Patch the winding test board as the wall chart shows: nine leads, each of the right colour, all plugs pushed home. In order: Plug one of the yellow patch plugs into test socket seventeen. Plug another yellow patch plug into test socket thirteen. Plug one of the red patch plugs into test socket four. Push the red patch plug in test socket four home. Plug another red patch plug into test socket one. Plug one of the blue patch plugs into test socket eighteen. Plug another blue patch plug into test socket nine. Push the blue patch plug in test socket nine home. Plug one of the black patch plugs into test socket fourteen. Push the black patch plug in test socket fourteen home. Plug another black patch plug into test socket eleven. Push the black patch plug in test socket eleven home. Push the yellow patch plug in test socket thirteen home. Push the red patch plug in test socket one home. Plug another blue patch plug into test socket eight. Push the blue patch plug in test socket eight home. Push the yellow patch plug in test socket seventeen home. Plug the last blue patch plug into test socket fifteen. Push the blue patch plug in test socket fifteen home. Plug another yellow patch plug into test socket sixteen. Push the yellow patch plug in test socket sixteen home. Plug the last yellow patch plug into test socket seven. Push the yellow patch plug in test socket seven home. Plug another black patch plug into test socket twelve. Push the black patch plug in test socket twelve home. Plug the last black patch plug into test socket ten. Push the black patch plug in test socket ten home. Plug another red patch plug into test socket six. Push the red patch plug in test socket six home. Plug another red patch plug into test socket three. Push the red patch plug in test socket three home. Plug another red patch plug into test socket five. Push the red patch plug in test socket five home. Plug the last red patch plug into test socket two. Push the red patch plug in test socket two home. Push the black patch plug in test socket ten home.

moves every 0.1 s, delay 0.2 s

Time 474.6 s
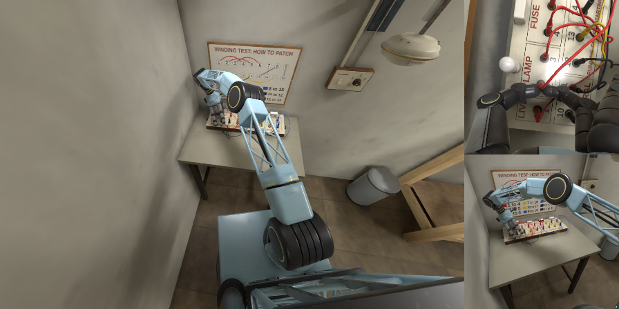C554 R483679472540591495494497400003t500485659i530626655m500511661r470623658e513585380

Rt500492500m500510499
Rt500496500m500505500
R501499500m500501501
R502497500498499501500m500499501r500501500
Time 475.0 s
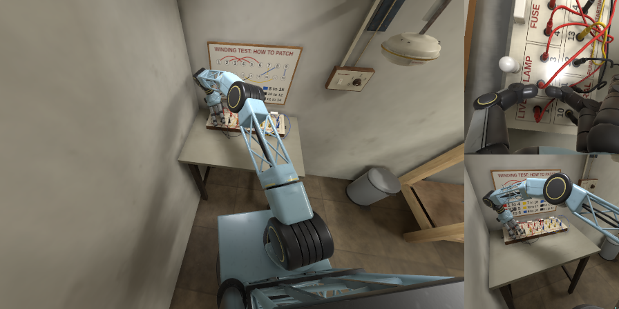C554 R483679472540591495494497400017t500479658i530625656m500519659r470624657e513585380

R502495499496497502500
R502494499495496503500m500499500
R502493499494496503500
R503493500494496502500
